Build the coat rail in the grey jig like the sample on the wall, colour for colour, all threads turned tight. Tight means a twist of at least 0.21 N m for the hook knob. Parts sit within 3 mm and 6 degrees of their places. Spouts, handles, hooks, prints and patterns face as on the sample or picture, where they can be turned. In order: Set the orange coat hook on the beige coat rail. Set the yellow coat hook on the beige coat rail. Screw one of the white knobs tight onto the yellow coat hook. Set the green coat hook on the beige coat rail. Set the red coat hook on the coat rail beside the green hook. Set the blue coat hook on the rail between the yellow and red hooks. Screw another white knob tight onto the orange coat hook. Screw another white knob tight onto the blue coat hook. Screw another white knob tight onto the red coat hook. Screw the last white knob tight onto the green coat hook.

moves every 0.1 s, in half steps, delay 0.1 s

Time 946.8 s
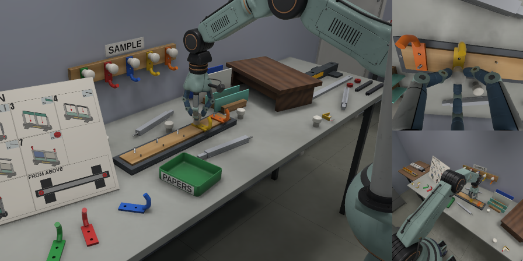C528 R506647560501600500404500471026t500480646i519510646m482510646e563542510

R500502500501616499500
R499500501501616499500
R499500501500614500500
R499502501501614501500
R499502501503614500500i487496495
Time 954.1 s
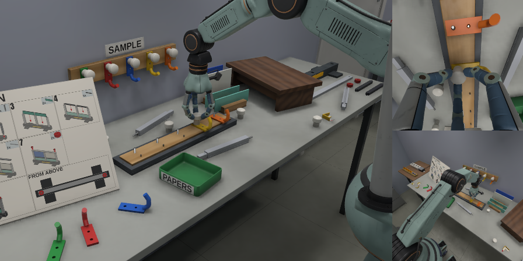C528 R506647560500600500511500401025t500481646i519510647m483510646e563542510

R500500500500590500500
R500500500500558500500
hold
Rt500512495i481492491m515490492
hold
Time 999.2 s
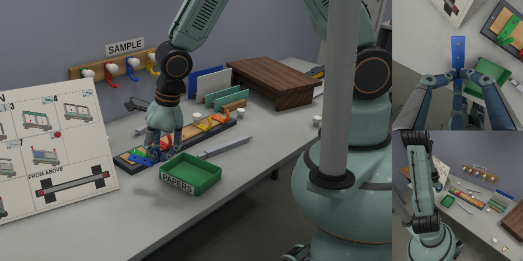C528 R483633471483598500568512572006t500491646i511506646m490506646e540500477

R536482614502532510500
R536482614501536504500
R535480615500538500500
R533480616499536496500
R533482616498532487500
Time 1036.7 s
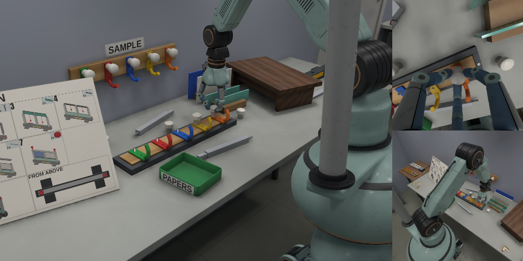C528 R521647576500600500599500488025t500480646i518510646m482510646e552517531

R500496500500484500500t500497500i503501500m498501500
R500496500500458500500t500497500m498501500
R500496500500428500500i502501500
R500498500498404501500t500499500
R500500500498390501500
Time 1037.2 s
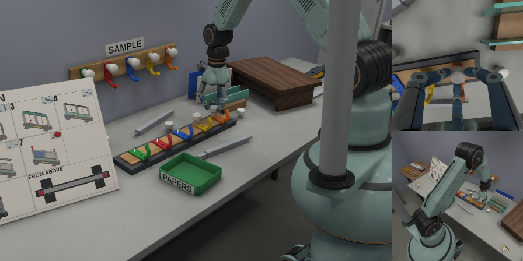C528 R521646576500600501598500519032t500477646i521512646m478512647e552516531

R500500500498384501500t500499500m499501500
R500500500500382500500i501501500
R500500500500382500500t500498500
R500500500498380501500i501501500
R500500500498382501500m500501500
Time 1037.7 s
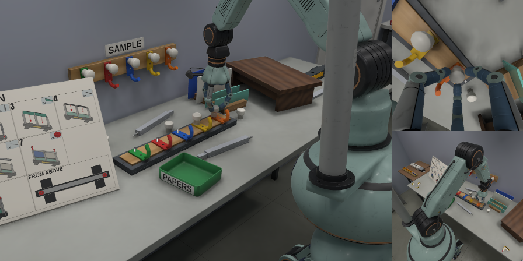C528 R521646576500600501530500595035t500475646i522513646m477512647e553516531

R501500502498382501500t500499501
R500500500500382500500
R500500500500382500500
R500500500498382501500
R500500500498380501500
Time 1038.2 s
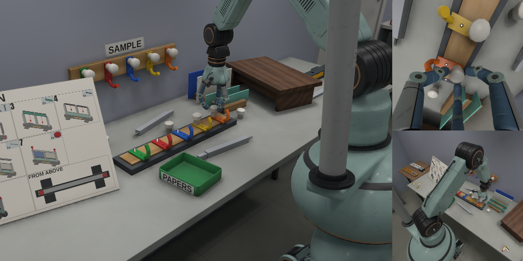C528 R521646576500600500428500570037t500473647i523513646m478513647e553516531

R500500500500380500500
R500500500500382500500
R500500500498380501500
R500500500498380501500
R500500500500382500500
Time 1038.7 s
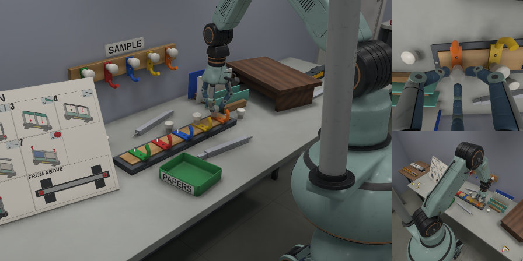C528 R521646576500600500406500466037t500473647i523513646m478513647e553516531

R500500500500382500500
R500500500498380501500
R500500500498382501500
R500502500500382500500
R500504500501388502500
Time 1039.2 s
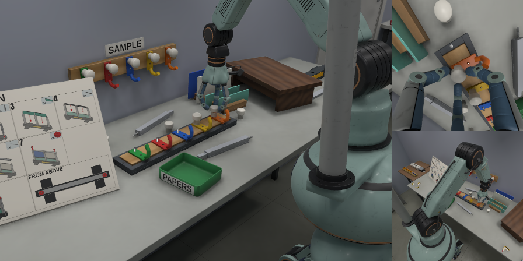C528 R521646576500600499488500401037t500473647i523513646m478513647e553516531

R500502500498430501500
R502500499500476500500
hold
R500500500500500500500
hold
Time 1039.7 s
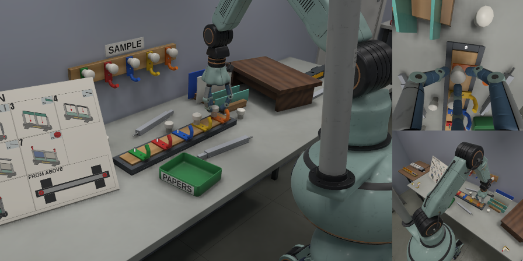C528 R521647576500600500540500408037t500473647i523513646m478513647e552516531

hold
Rt500506500i496498500m504497500
R500502500
R500504500500504500500t500506500i496498500m504497500
R500502500500512500500t500506500i496497500m502499500
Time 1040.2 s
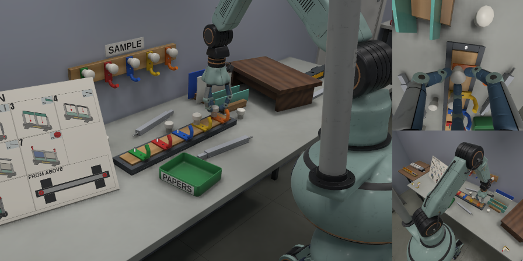C528 R521647576501600500540500408029t500478647i520512647m480511647e552517531

R500502500500536500500t500504498i496498498m505498498
R500502500500564500500t500509495i488493494m512493494
R500502500502592499500t500515492i481490489m519488489
R500500500502610499500t500516492i479489488m520487488
R499500498500618500500i479490489m519488489
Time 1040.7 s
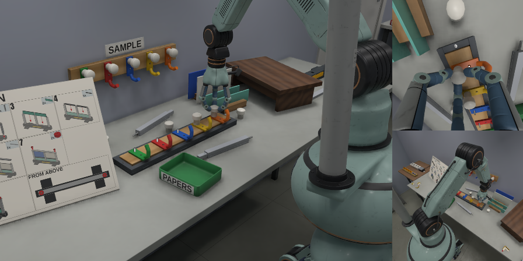C528 R521647576500600500496500400025t500481646i519510646m482511646e552517531

R499500498500620500500
R500500500502620499500
R497500500502620499500
R497500500500620500500
R497500500500620500500
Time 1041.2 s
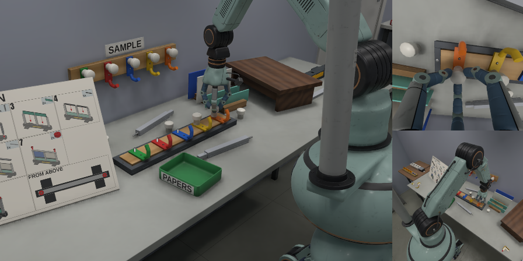C528 R521647576500600500405500470025t500480646i519510646m483510646e552517531

R497500500500620500500
R497500500502620499500
R498500501502620499500
R498500501500620500500
R498500501500620500500
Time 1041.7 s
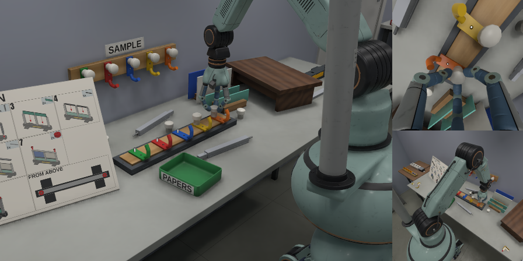C528 R522648576500600500431500573025t500480646i519510646m482510646e552517531

R497500502502622499500
R497500502502620499500
R498500501502620499500
R498500501502620499500
R498500501502618499500
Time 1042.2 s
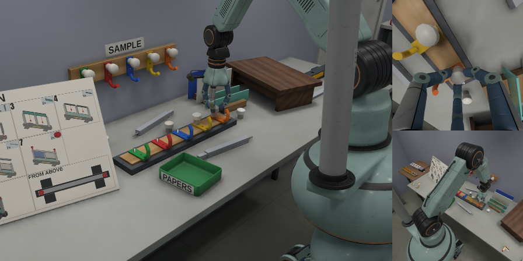C528 R521648576500600500536500593025t500480646i518510646m482510646e552517531

R498500501500622500500i480492490m518489490
R500500503501622502500
R500500503502622499500
R500500500502618499500
R500500500502618499500
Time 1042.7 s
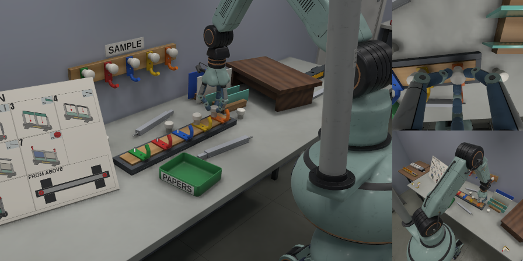C528 R521648576500600500600500508025t500481646i518511646m481510646e552517531

R500500500502612499500
R500500500500570500500
R500500500500526500500
hold
hold
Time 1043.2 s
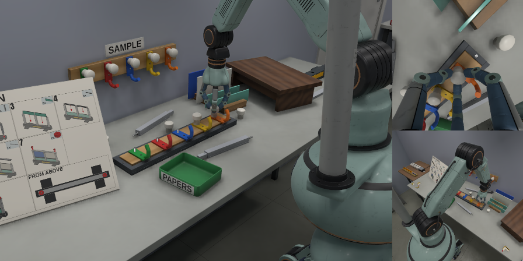C528 R521648576500600500584500446025t500481646i518511646m482510646e552517531

Rt500512495i485492493m515492493
R500498500t500504499i495497498m505497498
R500496500500494500500t500499500i501500500m499500500
R500496500500484500500t500497500i502502500m497501500
R500496500500458500500t500496500i503502500m497502500
R500496500498430501500
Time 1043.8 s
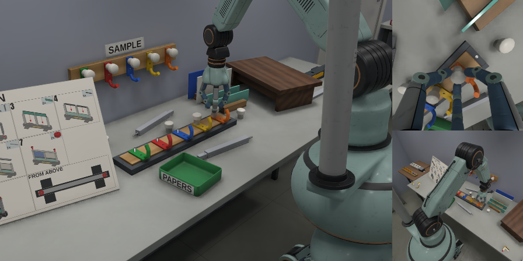C528 R521647576500600500589500454030t500478646i520512646m479511647e552516531

R500498500498406501500t500497500
R500500500500392500500i501500500
R500500500500386500500
R500500500498388501500t500499500i501500500m500501500
R500500500498388501500
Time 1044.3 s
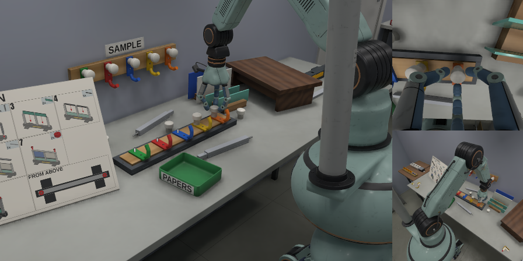C528 R521647576500600500590500544036t500474647i522513646m477512647e552516531

R500500500498388501500
R500500500500388500500
R500500500500388500500
R500500500498386501500
R500500500498388501500
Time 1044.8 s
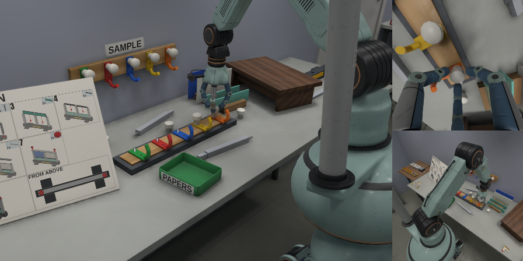C528 R521647576500600500505500600037t500474647i523513647m478513647e553516531

R500500500498388501500
R500500500498388501500
R500500500500386500500
R500500500500386500500
R500500500498388501500
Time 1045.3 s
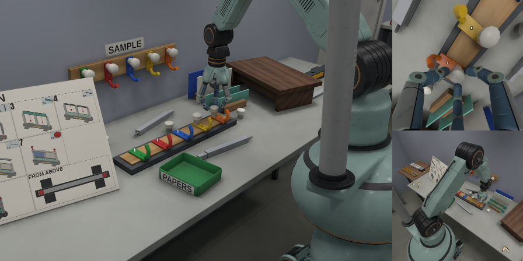C528 R521647576500600500416500554037t500474647i523513647m478513647e553516531

R500500500498386501500
R500500500500386500500
R500500500500386500500
R500500500498386501500
R500500500498388501500
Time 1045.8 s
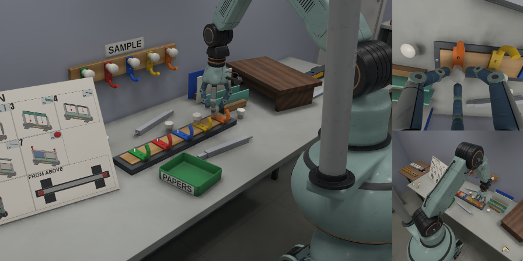C528 R521647576500600500412500453037t500474647i523513647m478513647e552516531

R500500500500386500500
R500500500500386500500
R500502500498386501500
R500504500498396501500
R500504500500434500500
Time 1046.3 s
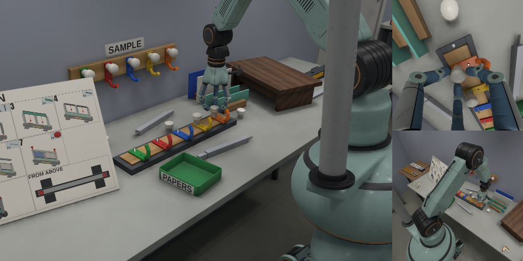C528 R521647576501600500496500400037t500474647i523513647m478513647e552516531

hold
R500500500501496502500
hold
hold
Rt500505500i496497500m504497500
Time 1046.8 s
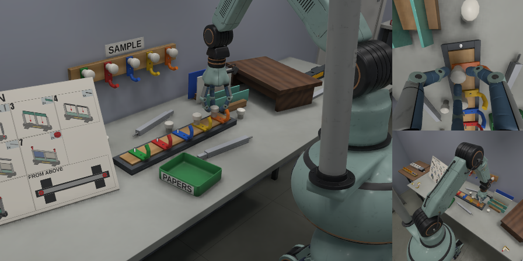C528 R521647576500600500517500401037t500474647i523513647m478513647e552517531

R500502500
R500502500499504498500t500505500i496498500m505497500
R500502500500512500500t500505500i499500500m505497500
R500502500500536500500t500503499i496498498m504498498
R500502500500564500500t500509496i487493494m512493494
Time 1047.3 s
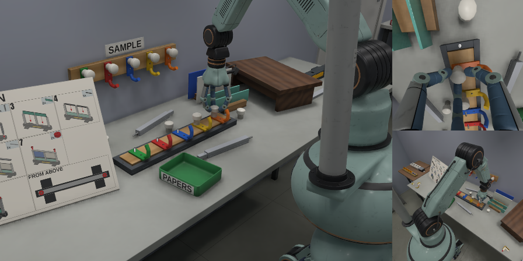C528 R521647576500600500509500400028t500479647i521511647m482511647e552517531

R500502500500590500500t500515492i479488488m519488488
R500500500500606500500t500513494i483491491m515490491
R500500500502612499500t500514493i481491490m517489490
R500500500502612499500t500516492i479490489m519488489
R500500500500614500500t500517491i477488487m521487487
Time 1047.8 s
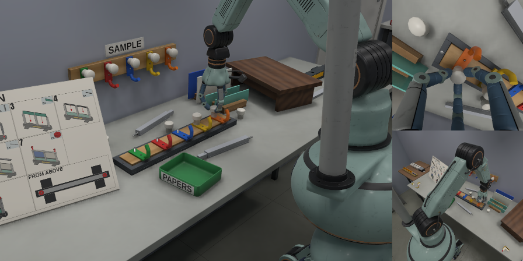C528 R521648576500600500428500431025t500480646i519510646m483510646e552517531

R500500500500616500500
R497500500500614500500
R497500500500614500500
R498500501500614500500
R498500501500612497500
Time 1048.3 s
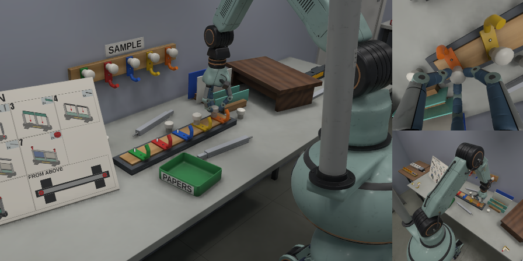C528 R521648576499600500402500520025t500479646i519509646m483510646e552517532

R497500500500614497500i478490488
R497500500502616499500
R498500501501614502500
R498500501501616502500
R498500501502614499500
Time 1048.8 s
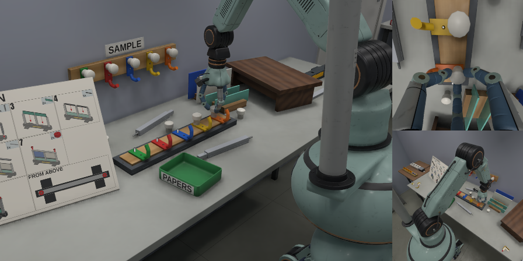C528 R521648576499600500480500598025t500480646i518510646m483509646e552517532

R498500501502614499500
R498500501500614500500
R498500501500612500500
R498500501502598499500
R497500502502582499500
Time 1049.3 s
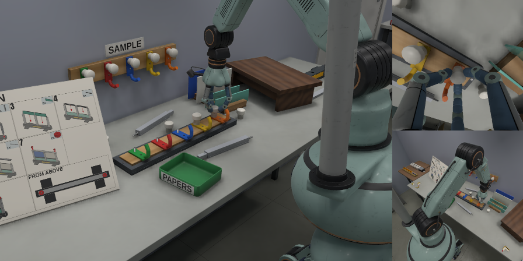C528 R521648576500600500575500567025t500480646i519510646m483510646e552517531

R497500502500568500500i477490488m520485487
R500500503500558500500
R500500503502550499500i475493488m517482488
R500500503502540499500
R500500503500524500500i473495487
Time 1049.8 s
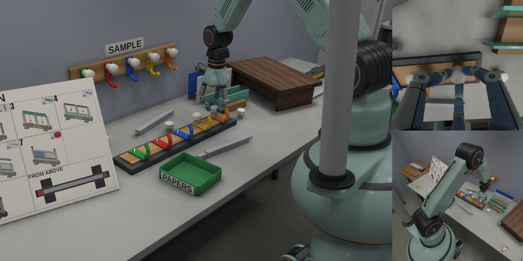C528 R521648576501600500599499517025t500480646i521507646m486512646e552517531

Rm515481488
Ri474496487m516479487
hold
Rt500513494i482494491m515487490
Rt500504499i493499498m505494498
R498498501t500499500i501501500m499500500
Rt500497500i503502500m498501500
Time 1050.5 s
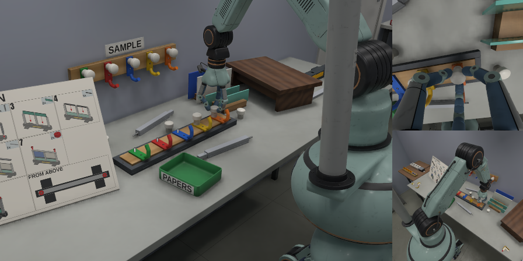C528 R521648576500600500599500510026t500480646i520507646m484514647e552517531

R500498500t500495500i504503500m496501500
R500490500t500488500i509507500m489503499
R501480502i507507501m488503500
R507460503i504506501m492501500
R513448505m497500500
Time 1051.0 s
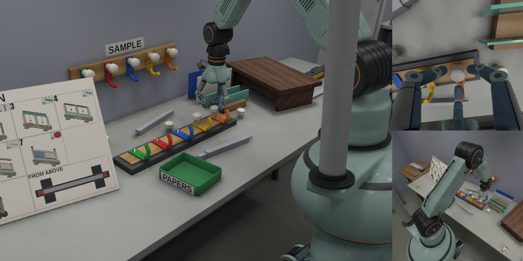C528 R521644576500600500600500510049t500468646i528514646m472517647e553515531

R530456515500504500500t500500501
R551478528500510500500
R566500539500524500500
R577514544500536500500
R575520540500534500500
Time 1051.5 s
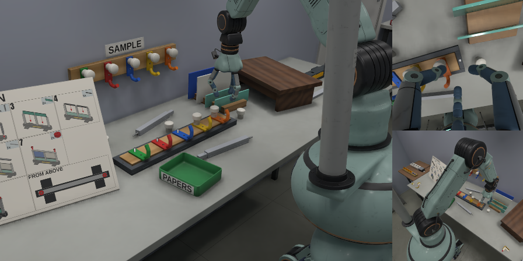C528 R534638583500600500600500497050t500467647i529516647m471517646e560510530

R564518536500524500500
R544512525500514500500
R526506516i500501500
R512504506
R503502500
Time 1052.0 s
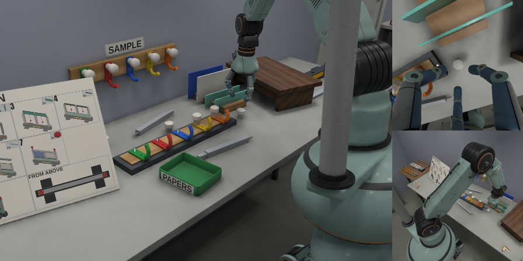C528 R547641591499600500598501481050t500467647i528516647m471517646e567513536

hold
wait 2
R500508500
R500518500
R498536501
R497548500502500499500
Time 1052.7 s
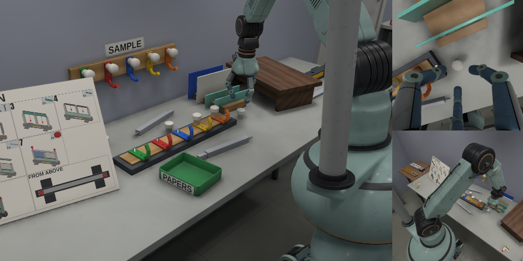C528 R547643590500600500598500481050t500467647i528517647m471517646e566514537

R499550498
R499542498
R500530500
R502522499
R500512500
